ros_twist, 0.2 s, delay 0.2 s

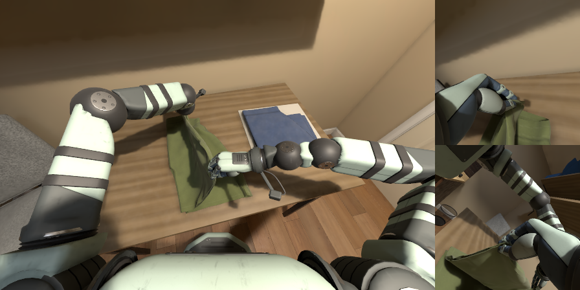R 316 10 979, 1 55 -83, 2 83 55, 0, tips 10 32 104, 18 41 105, 2 41 106, -11 38 102. L 694 151 894, 44 -18 -88, -58 -80 -13, 0, tips 8 -33 104, 18 -40 105, 3 -44 107, -10 -37 102. Base. Head 0 55. Camera 127 -1 1403, 57 0 -82, 0 -100 0

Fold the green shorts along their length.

right_twist: {linear: {x: 0.014, y: -0.079, z: -0.067}, angular: {x: -0.06, y: 0.00, z: 0.08}}
right_gripper: {position: 0.000}
right_thumb: {thumb_x: 0.000, thumb_y: 0.000, thumb_z: 0.000}
right_index: {index_x: 0.000, index_y: 0.000, index_z: 0.000}
right_middle: {middle_x: 0.000, middle_y: 0.000, middle_z: 0.000}
right_ring: {ring_x: 0.000, ring_y: 0.000, ring_z: 0.000}
left_twist: {linear: {x: 0.005, y: -0.022, z: -0.023}, angular: {x: 0.00, y: 0.00, z: 0.00}}
left_gripper: {position: 0.000}
left_thumb: {thumb_x: 0.000, thumb_y: 0.000, thumb_z: 0.000}
left_index: {index_x: 0.000, index_y: 0.000, index_z: 0.000}
left_middle: {middle_x: 0.000, middle_y: 0.000, middle_z: 0.000}
left_ring: {ring_x: 0.000, ring_y: 0.000, ring_z: 0.000}
cmd_vel: {linear: {x: 0.000, y: 0.000}, angular: {z: 0.00}}
head: {pan: 0.00, tilt: 0.00}
